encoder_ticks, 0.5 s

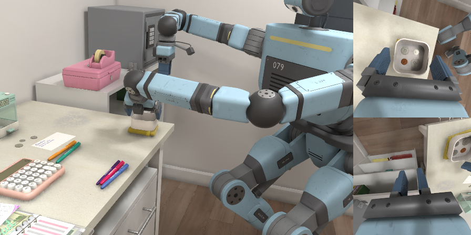R joints 107 64 -100 123 99 -90 100, 473 -326 181, 1 0 -100, 67 74 1, 24. L joints 78 -6 -80 53 112 -80 105, 615 -192 78, -41 -49 -77, -77 64 0, 94. Torso joints 126. Camera 1115 888 494, -47 -81 -34, -87 48 6
3264,2779,912,3446,3171,1021,3185,24,2931,1979,1139,2652,3317,1140,3239,94,126

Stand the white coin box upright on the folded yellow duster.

3264,2780,912,3445,3171,1021,3184,24,2980,2050,1160,2800,3344,1130,3340,94,125
